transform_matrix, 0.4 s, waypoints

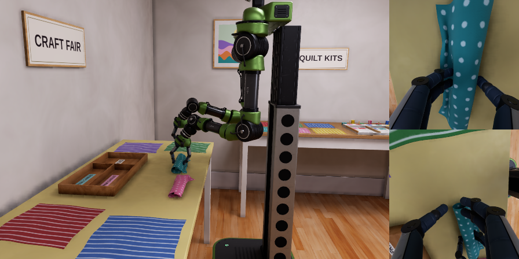R 441 -177 902, 0 0 -100, -99 17 0, 22, tips 0 -20 145, 12 20 147, -12 19 146. L 413 -2 829, 2 0 -100, 100 -3 2, 40, tips 0 49 145, 12 -8 147, -12 -8 148. Base. Camera 229 1702 1326, 7 -98 -18, -100 -7 1
right matrix: -0.170 -0.985 -0.001 0.441 -0.985 0.170 -0.002 -0.177 0.002 0.001 -1.000 0.902; gripper: 0.022; thumb: 0.000 -0.020 0.145; index: 0.012 0.020 0.147; middle: -0.012 0.019 0.146
left matrix: 0.029 0.999 0.022 0.413 1.000 -0.029 0.000 -0.002 0.001 0.022 -1.000 0.829; gripper: 0.040; thumb: 0.000 0.049 0.145; index: 0.012 -0.008 0.147; middle: -0.012 -0.008 0.148
base: 0.000 0.000 0.000

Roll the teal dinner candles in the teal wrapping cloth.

right matrix: -0.170 -0.985 -0.001 0.441 -0.985 0.170 -0.002 -0.177 0.002 0.000 -1.000 0.902; index: 0.012 0.019 0.147; middle: -0.012 0.018 0.146
left matrix: 0.032 0.966 0.255 0.431 0.999 -0.032 -0.004 -0.002 0.004 0.255 -0.967 0.858; gripper: 0.025; thumb: 0.000 0.035 0.144; index: 0.012 0.001 0.143; middle: -0.012 0.003 0.143
